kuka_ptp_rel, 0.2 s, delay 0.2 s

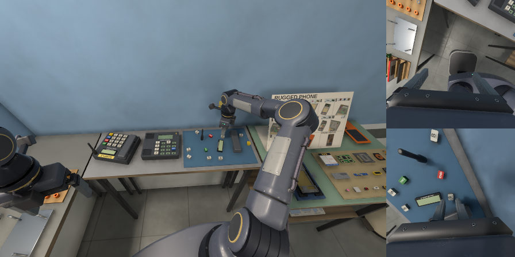R joints 39 49 36 71 -50 69 -42, 548 -403 59, 0 0 -100, 74 -68 0, 25. L joints -31 -10 -13 112 -21 85 21, 300 231 290, 0 0 -100, 0 -100 0, 110. Torso joints 538. Base. Camera 48 -30 703, 65 -25 -72, -35 -94 0

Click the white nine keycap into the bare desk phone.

R: PTP_REL {A1 -0.07, A2 0.13, A3 -0.06, A4 -0.09, A5 -0.04, A6 -0.04, A7 0.03}
